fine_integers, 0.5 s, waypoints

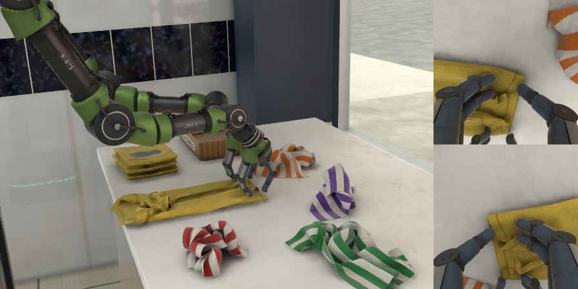R 655 -98 34, 0 6 -100, -100 4 0, 30, tips 0 -24 145, 12 23 146, -12 23 147. L 655 21 33, 0 -7 -100, 100 4 0, 30, tips 0 24 145, 12 -23 147, -12 -23 147. Base. Camera 137 -1485 644, 27 91 -30, 95 -30 -5
65522,-9819,3390,-21478,22282,702,3036,0,-2443,14520,1152,2282,14640,-1152,2324,14659,65521,2145,3267,21474,22245,-779,3025,0,2422,14539,1152,-2325,14675,-1151,-2301,14655,0,0,0

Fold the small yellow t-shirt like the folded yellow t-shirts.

65505,-9800,2319,-21475,22281,704,3047,0,-2449,14516,1152,2292,14634,-1152,2334,14653,65500,2149,2277,21472,22246,-779,3016,0,2396,14545,1151,-2247,14667,-1152,-2265,14664,0,-1,0
